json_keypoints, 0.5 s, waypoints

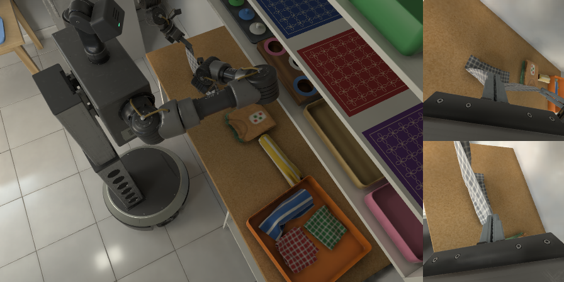R 456 -62 1026, 50 41 -76, 86 -23 45, 2. L 483 165 1027, 51 -44 -74, -11 -89 45, 2. Base. Camera -63 -752 2175, 27 35 -90, 82 -57 2
{"right": {"points": [396.1, -110.7, 1118.1, 447.0, -59.5, 1021.6, 465.8, -64.6, 1031.3]}, "left": {"points": [421.9, 218.1, 1116.1, 481.9, 155.6, 1032.4, 484.3, 175.4, 1022.3]}, "base": [0.0, 0.0, 0.000]}

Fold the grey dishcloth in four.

{"right": {"points": [359.6, -107.9, 1078.2, 404.5, -55.2, 979.6, 422.4, -59.6, 987.5]}, "left": {"points": [379.5, 223.7, 1074.3, 438.6, 160.8, 989.9, 439.8, 183.0, 978.0]}}
